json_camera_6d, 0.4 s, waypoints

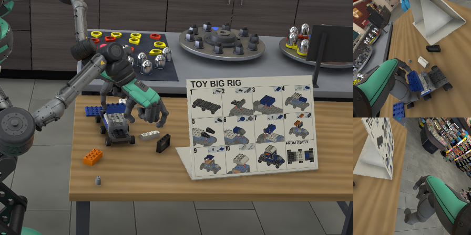R -86 17 1624, -8 88 46, 97 18 -17, 39, tips 15 10 115, 15 84 116, 6 43 74, -10 41 66, -21 39 59. L -197 -39 1919, -8 89 46, -94 8 -32, 39, tips 15 -10 124, 14 -83 125, 7 -45 63, -10 -42 56, -22 -42 51. Base. Camera 969, 8 -89 -46
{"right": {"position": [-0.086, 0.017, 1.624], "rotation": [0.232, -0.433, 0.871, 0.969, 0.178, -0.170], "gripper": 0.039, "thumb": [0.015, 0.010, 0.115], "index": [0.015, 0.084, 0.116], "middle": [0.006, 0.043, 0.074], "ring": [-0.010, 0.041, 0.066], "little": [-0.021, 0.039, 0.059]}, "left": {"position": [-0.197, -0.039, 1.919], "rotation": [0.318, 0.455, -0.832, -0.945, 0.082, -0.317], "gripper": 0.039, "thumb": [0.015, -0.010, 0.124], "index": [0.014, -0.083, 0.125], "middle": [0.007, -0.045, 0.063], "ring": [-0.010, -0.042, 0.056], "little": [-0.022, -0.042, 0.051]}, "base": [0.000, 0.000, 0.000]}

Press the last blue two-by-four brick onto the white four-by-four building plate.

{"right": {"position": [-0.087, 0.016, 1.624], "rotation": [0.232, -0.433, 0.871, 0.969, 0.178, -0.170], "gripper": 0.039, "thumb": [0.015, 0.010, 0.115], "index": [0.015, 0.084, 0.117], "middle": [0.006, 0.043, 0.075], "ring": [-0.010, 0.041, 0.065], "little": [-0.021, 0.039, 0.058]}, "left": {"position": [-0.197, -0.036, 1.919], "rotation": [0.314, 0.450, -0.836, -0.947, 0.084, -0.310], "gripper": 0.024, "thumb": [0.015, -0.034, 0.120], "index": [0.017, -0.058, 0.121], "middle": [0.007, -0.045, 0.063], "ring": [-0.010, -0.042, 0.056], "little": [-0.022, -0.042, 0.051]}, "base": [0.000, 0.000, 0.000]}
